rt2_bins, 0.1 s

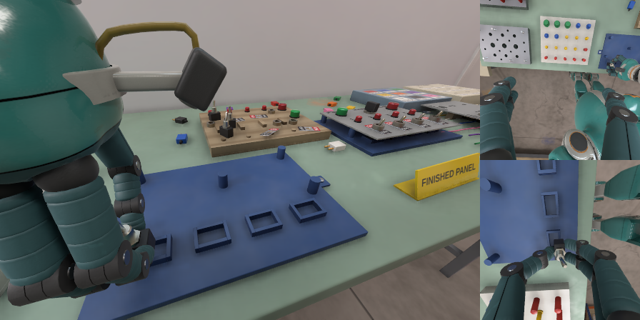R 298 34 52, 0 1 -100, -100 3 0, 11, tips 0 -15 145, 12 13 147, -12 13 147. L 306 315 391, 0 0 -100, 0 -100 0, 126, tips 0 75 145, 12 -74 147, -12 -74 147. Base. Head -18 33. Camera 192 -27 182, 80 -26 -55, -30 -95 0

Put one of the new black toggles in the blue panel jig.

0 130 127 127 128 129 129 255 128 128 128 128 128 128 128 128 128 128 128 128 128 128 128 0 128 128 128 128 128 128 128 128 128 128 128 128 128 128
